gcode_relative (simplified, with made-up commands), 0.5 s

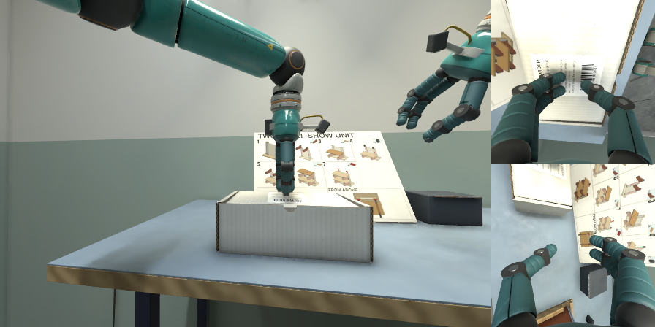R 594 -242 225, 48 40 -78, 85 2 53, 50, tips 0 -34 145, 12 33 147, -12 33 147. L 589 2 111, 4 0 -100, -100 -1 -4, 22, tips 0 20 145, 12 -19 147, -12 -19 146. Base. Camera 183 14 152, 99 17 1, 17 -99 0

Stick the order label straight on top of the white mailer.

T1 G91 G1 X0.7 Y-0.2 Z0.4 A0.3 B-0.1 C0.2 S49.6
T2 G91 G1 X-9.1 Y7.9 Z-10.6 A0.0 B0.0 C0.0 S24.2
